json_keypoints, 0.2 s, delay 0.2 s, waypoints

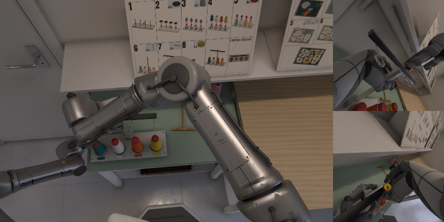R 542 144 1009, 0 0 -100, 51 -86 0, 25, tips 15 29 134, 26 69 135, 7 71 136, -11 47 60. L 545 155 936, 0 -100 0, -100 0 0, 29, tips 15 -28 134, 26 -73 135, 7 -73 135, -10 -43 71. Base. Camera 151 -5 1884, 41 -3 -91, -8 -100 0
{"right": {"points": [542.4, 144.3, 1129.3, 531.0, 163.5, 1009.3, 553.8, 124.8, 1009.4], "thumb": [15.0, 29.0, 134.3], "index": [26.4, 69.3, 135.4], "middle": [7.0, 71.0, 135.9], "ring": [-10.7, 46.8, 60.2]}, "left": {"points": [545.5, 274.5, 936.2, 520.9, 154.6, 935.7, 569.5, 154.5, 935.9], "thumb": [14.9, -28.3, 134.1], "index": [25.7, -73.0, 135.0], "middle": [6.8, -73.2, 135.0], "ring": [-10.4, -43.4, 71.3]}, "base": [0.0, 0.0, 0.000]}

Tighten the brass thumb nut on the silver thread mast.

{"right": {"points": [542.0, 144.4, 1131.2, 528.7, 166.9, 1011.2, 555.4, 121.6, 1011.3], "thumb": [14.9, 26.5, 134.4], "index": [26.4, 74.2, 135.4], "middle": [7.0, 75.0, 135.9], "ring": [-10.7, 44.6, 68.6]}, "left": {"points": [545.5, 274.3, 936.4, 521.1, 154.3, 935.8, 569.3, 154.2, 936.0], "thumb": [15.5, -29.8, 134.1], "index": [25.7, -72.0, 135.0], "middle": [6.8, -71.7, 135.1], "ring": [-11.6, -43.4, 71.4]}, "base": [0.0, 0.1, 0.000]}
